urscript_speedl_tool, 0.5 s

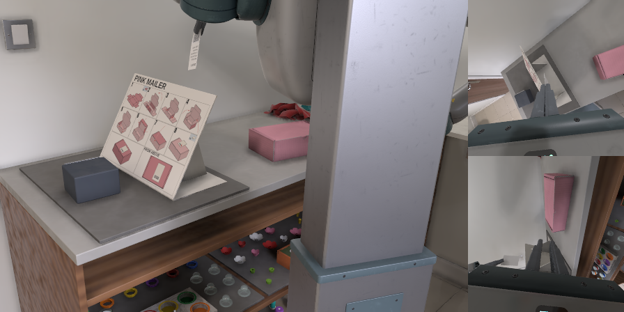R 339 383 1292, -82 22 52, 3 93 -35, 19. L -99 112 1328, -34 93 16, 91 28 32, 0. Base. Camera 1381, 1 35 94, 100 -2 0

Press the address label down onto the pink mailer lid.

speedl(in_tool([0.003, -0.030, 0.020, -0.04, -0.03, -0.06]), a=5) # right
rq_move(217) # right
speedl(in_tool([0.055, 0.216, -0.002, -0.16, 0.36, 0.60]), a=5) # left
rq_move(255) # left
set_base([0.000, 0.000, 0.000])
